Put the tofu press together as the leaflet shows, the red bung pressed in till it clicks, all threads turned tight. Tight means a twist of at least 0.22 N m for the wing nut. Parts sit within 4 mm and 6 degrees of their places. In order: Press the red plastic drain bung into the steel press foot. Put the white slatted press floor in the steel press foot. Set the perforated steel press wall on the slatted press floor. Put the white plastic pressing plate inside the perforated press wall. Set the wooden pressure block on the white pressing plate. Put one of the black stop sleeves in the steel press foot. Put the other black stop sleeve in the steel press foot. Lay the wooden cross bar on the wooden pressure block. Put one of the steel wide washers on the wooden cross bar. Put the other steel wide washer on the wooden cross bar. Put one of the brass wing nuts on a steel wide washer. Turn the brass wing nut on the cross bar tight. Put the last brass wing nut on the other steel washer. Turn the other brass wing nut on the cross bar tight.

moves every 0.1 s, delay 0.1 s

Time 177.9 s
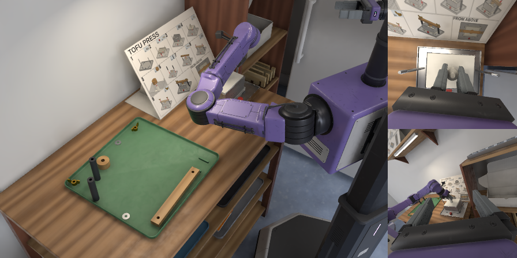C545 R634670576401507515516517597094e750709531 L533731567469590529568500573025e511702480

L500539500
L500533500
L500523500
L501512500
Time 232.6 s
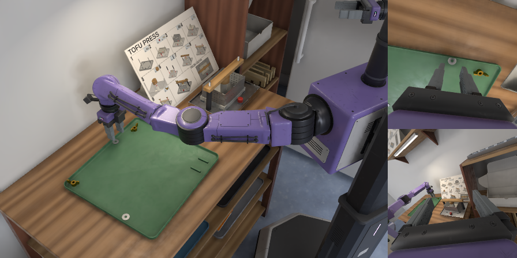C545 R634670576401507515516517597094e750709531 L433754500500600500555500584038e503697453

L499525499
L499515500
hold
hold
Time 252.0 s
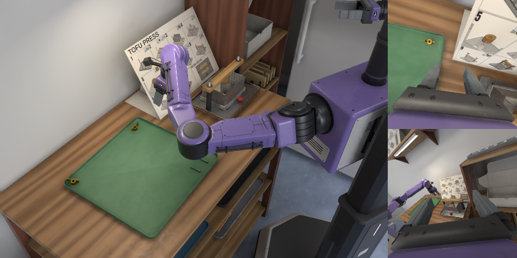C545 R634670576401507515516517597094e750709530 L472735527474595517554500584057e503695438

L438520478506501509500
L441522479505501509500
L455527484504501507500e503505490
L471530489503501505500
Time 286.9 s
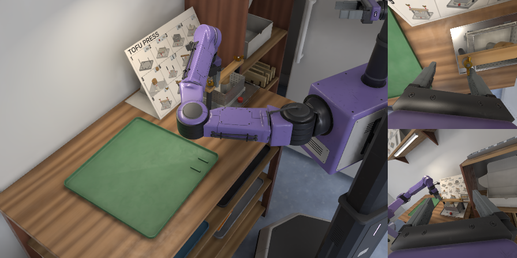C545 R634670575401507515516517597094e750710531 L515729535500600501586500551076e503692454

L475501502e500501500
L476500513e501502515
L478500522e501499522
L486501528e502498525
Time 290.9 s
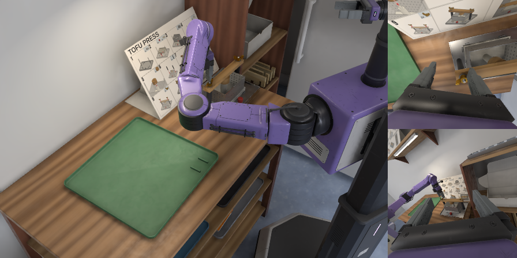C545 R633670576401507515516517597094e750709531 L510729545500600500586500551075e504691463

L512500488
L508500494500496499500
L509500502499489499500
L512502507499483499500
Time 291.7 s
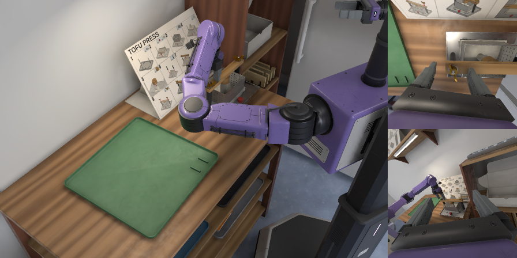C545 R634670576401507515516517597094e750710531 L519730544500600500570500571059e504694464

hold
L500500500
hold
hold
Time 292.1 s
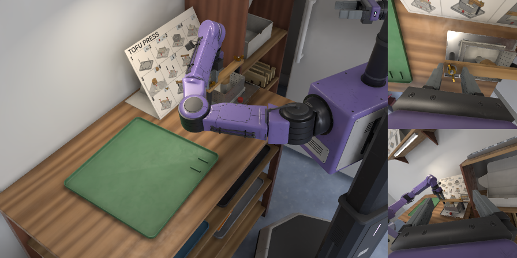C545 R634670576401507515516517597094e750710531 L520730544500600500564500577044e504695464

hold
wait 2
L500500500500497500500
L499500500500495500500
L499501500500493500500
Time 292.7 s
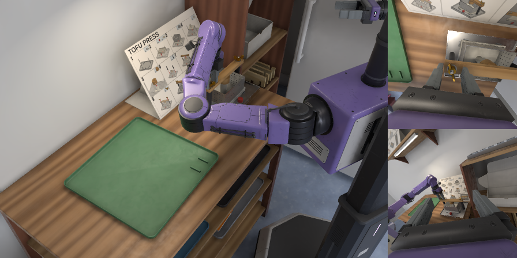C545 R634670576401507515516517597094e750710531 L520730544500600500563500578044e504695464

L499501500500493500500
L500501499500495500500
hold
hold
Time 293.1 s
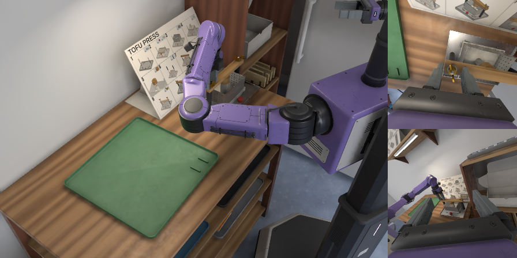C545 R634670576401507515516517597094e750710531 L519730544500600500557500582044e504695464

hold
L500500500500500500460
L500500500500500500460
L500500500500500500471
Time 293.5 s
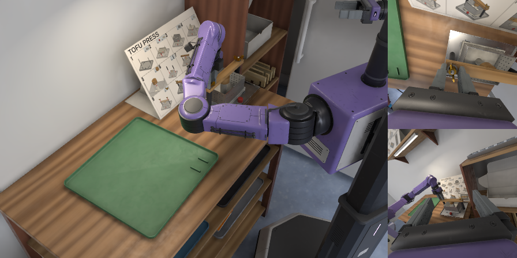C545 R634670576401507515516517597094e750710531 L519730544500600500557500582016e504695464

hold
L500500500500503500500
L500500500501520500500
L500500500501540500500
L500500500501555500500
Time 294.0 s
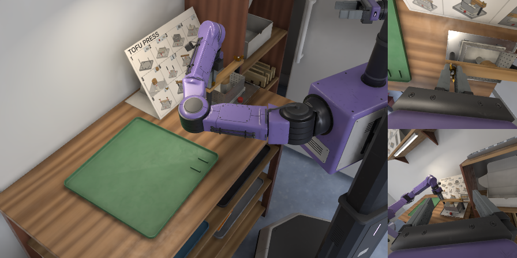C545 R634670576401507515516517597094e750710531 L519730544500600500567500575016e504695464

L500500500500560500500e499491498
L500499500500561500500
L500499500500559500500
L500499500500542500500
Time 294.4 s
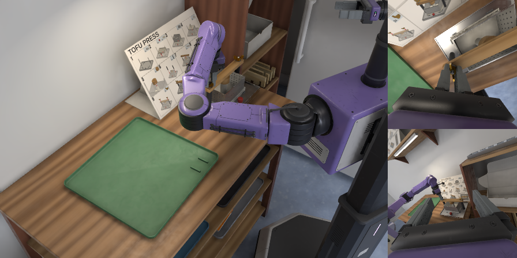C545 R634670576401507515516517597094e750710531 L519730544500600500599500515016e504692463

L500499500500523500500
hold
hold
hold
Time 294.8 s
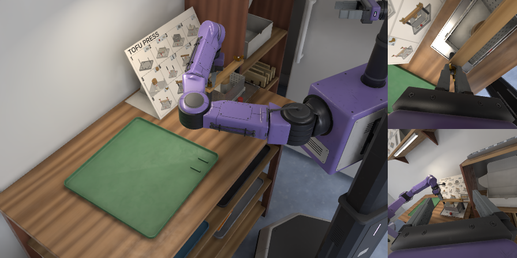C545 R634670576401507515516517597094e750710531 L519730544500600500599500488016e504690463

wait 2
L500499500500507500500
L500499500500512500500
L500499500500512500500
hold
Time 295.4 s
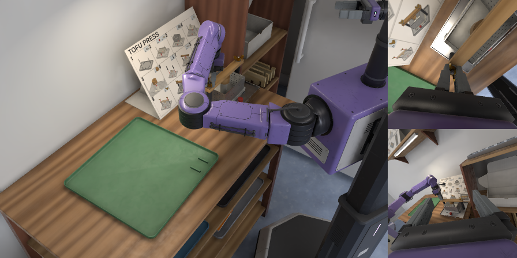C545 R634670576401507515516517597094e750710531 L519730544500600500598500481016e504690463

hold
hold
L500499500500502500534
hold
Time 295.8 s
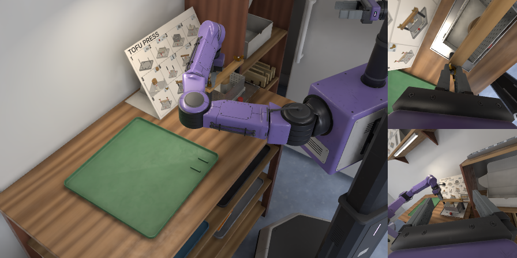C545 R634670576401507515516517597094e750710531 L519730544500600500597500478016e504690463

L500500500
hold
hold
hold
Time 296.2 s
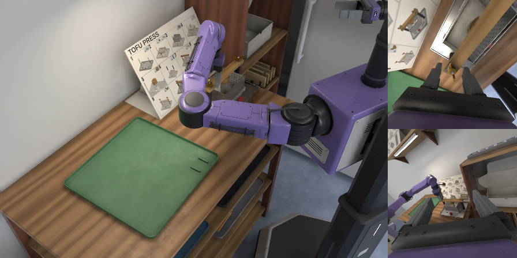C545 R634670576401507515516517597094e750710531 L519730544500600500597500476050e504689463

L500490501504497500500e499502497
L500478501507492500500e498501492
L501467500511488500500
L503462497513485500500
L507463492515484500500
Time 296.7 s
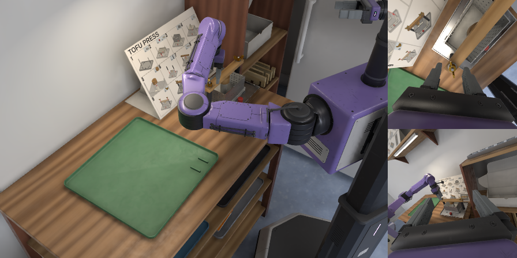C545 R633670576401507515516517597094e750710531 L519724545500600507599501483050e504690461

L510466486515483500500
L514471478515483499500
L517475473515484499500
L516479473513486500500
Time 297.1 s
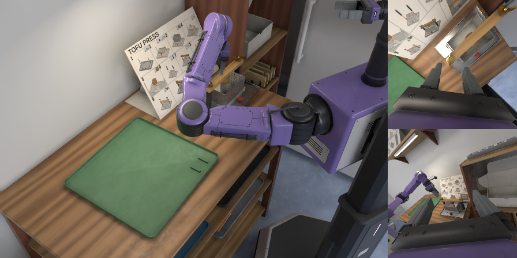C545 R634670576401507515516517597094e750710531 L522713541497597524600502503050e503689452

L514484477511488500500
L509490485
L505496493503496499500
hold
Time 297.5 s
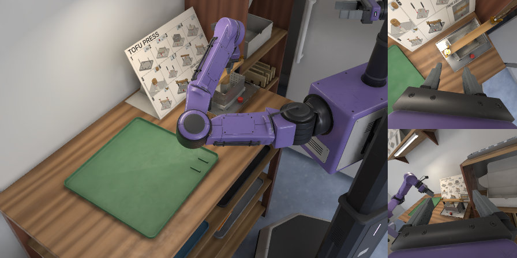C545 R634670575401507515516517597094e750710531 L527706532492593537598501518050e503688441

hold
hold
hold
hold
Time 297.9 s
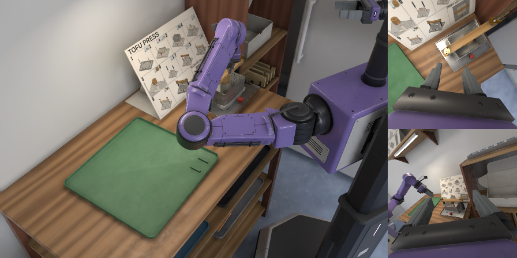C545 R634670576401507515516517597094e750710531 L528706532493593537598500520050e503688440

hold
hold
hold
hold
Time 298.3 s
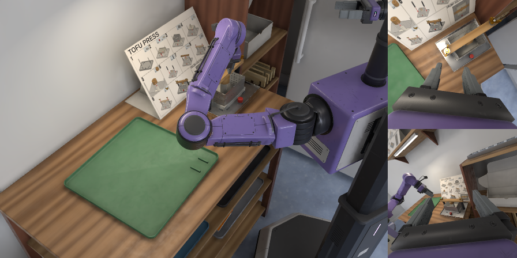C545 R634670576401507515516517597094e750710531 L528706532493593537598500520050e503688440

hold
hold
hold
hold
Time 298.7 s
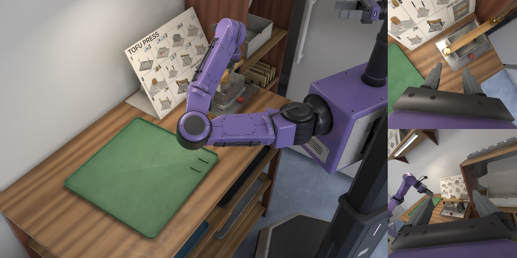C545 R634670576401507515516517597094e750710531 L528706532493593537598500520050e503688440

done
